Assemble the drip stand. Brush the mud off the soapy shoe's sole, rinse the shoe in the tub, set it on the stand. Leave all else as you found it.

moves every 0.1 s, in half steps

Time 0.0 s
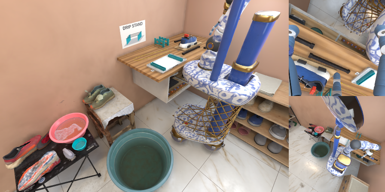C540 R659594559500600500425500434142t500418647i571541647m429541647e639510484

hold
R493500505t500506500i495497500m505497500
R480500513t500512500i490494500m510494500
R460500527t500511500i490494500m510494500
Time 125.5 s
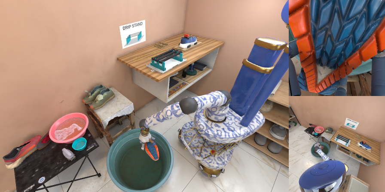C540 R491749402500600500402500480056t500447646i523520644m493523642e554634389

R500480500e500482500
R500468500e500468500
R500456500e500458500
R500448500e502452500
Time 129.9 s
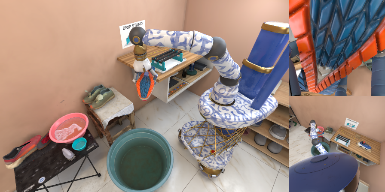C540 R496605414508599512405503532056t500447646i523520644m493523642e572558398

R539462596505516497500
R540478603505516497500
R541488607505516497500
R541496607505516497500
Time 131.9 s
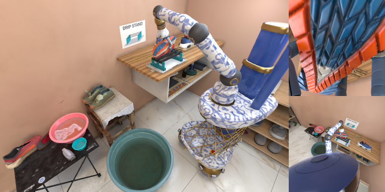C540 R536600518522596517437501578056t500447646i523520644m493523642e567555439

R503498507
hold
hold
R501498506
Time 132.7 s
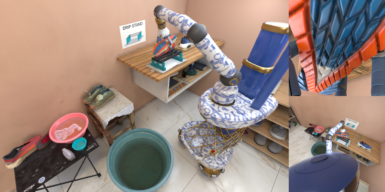C540 R538600523523595520438499578056t500447646i523520644m493523641e566556443

R511506550506502499500
R510512546506502499500
R508520540508502501500
R506524525
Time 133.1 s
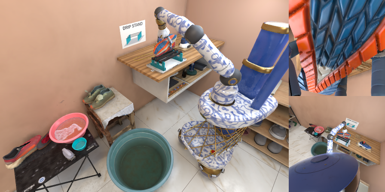C540 R540603534524594524439495579056t500447646i523520644m493523641e565559448

R504524513504500499500
R502518502
R498514500502500500500
R500508500
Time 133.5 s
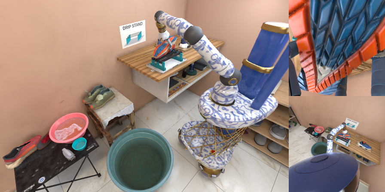C540 R540607536524593526439494579056t500447646i523520644m493523641e564560447

R500504500
hold
hold
R500506500t500530495i489490495m515480489
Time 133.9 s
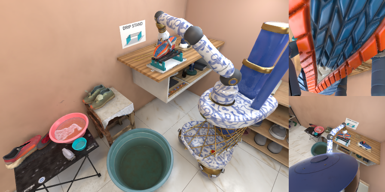C540 R540608536524593527439493579056t500447646i523520644m493523641e564560448

Rt500510500i496496499m505493498
Rt500499500i501500500m499500500
Rt500499500i501500500
Rt500499500i502500500m498499500
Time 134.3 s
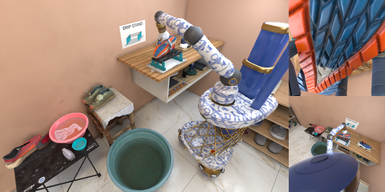C540 R540608536524593526439493579061t500443646i524522644m492525642e563560448

Rt500499500i502500500m498499500
Rt500497500i508502500m491501501
Rt500491500i521508501m477506503
Rt500485500i530512501m459509503
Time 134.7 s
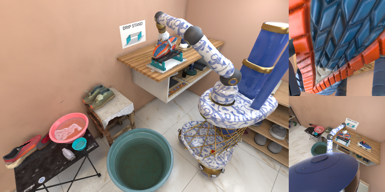C540 R540608536524593526439493579074t500438646i532525645m483527643e563560447

Rt500485500i526509501m449515499
Rt500487501i519507501m447513493
Rt500493501i514506500m454512487
Rt500495500i513506500m476507494
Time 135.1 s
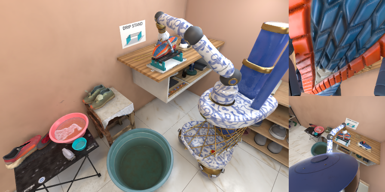C540 R540608536524593526439493579142t500420647i561536646m422542640e563560447

Rt500497499i512505499m503500504
Ri509504499m516496509
Rt500499500i505502500m518493510
Rt500501500i500500501m514495507
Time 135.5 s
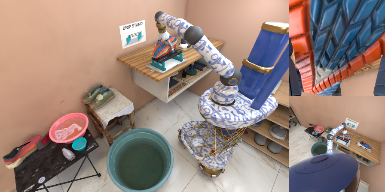C540 R540608536524593526439493579142t500417646i574543645m425543644e563560447

R500500500i497498501m511495505
Ri496497502m508496504
R498498502i497498501
Ri498498501
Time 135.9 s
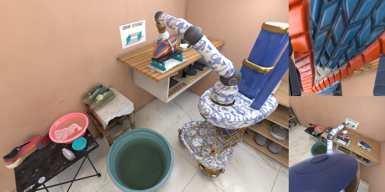C540 R540608536524593526439493579142t500418646i571541647m434540648e563560448

Rt500500501i499499500m501498501
R498498500m499498500
Rt500501501m498498500
R498498502i500501499m498499499
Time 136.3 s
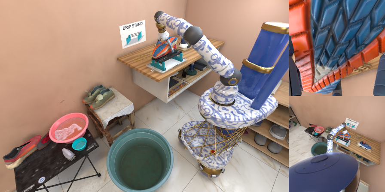C540 R540608536524594526439493579142t500417647i570540647m434539649e563560448

R498496502m497500499
R498494502m497500499
R496486497t500501500m497500499
R495478495m497500499
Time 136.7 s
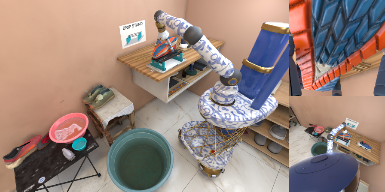C540 R540607537524594526439493579142t500418647i570540646m432539648e564560449

R493472491m498501499
R491468491t500499499m499501499
R490460488
R488452486t500499500m500501500
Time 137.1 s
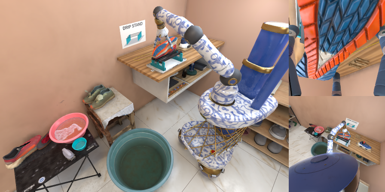C540 R538601535524593527439493579142t500419647i570541646m430540647e564560450

R489440480
R492434473
R504436460t500501500
R517444450e513476465
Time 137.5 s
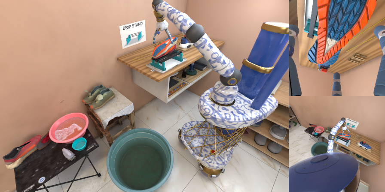C540 R536587529524593527439493579142t500418647i570541646m429540647e567558450

R530456444e518466444
R538470445
R535480456
R522490471
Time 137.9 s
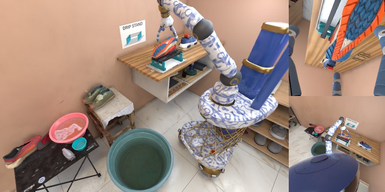C540 R543580518523593527439492579142t500419647i570541646m429540647e572550438

R510496487
hold
R500500500
hold
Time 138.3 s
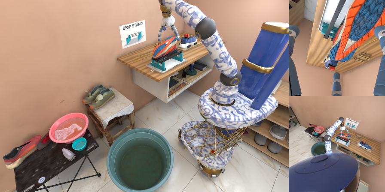C540 R544579516524593527439493579142t500419647i570541646m429540647e573549437

hold
hold
hold
hold
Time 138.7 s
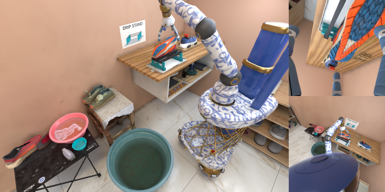C540 R544579516524593527439493579142t500419647i570541646m429540647e573549437

hold
hold
hold
hold
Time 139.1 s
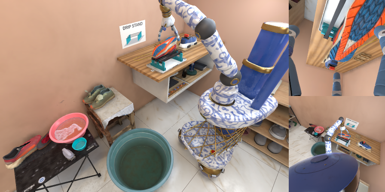C540 R544579516524593527439493579142t500419647i570541646m429540647e573549437

hold
hold
hold
hold
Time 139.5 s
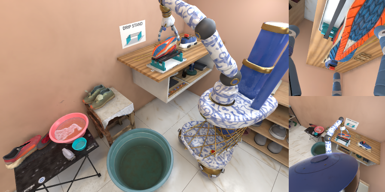C540 R544579516524593527439493579142t500419647i570541646m429540647e573549437

done
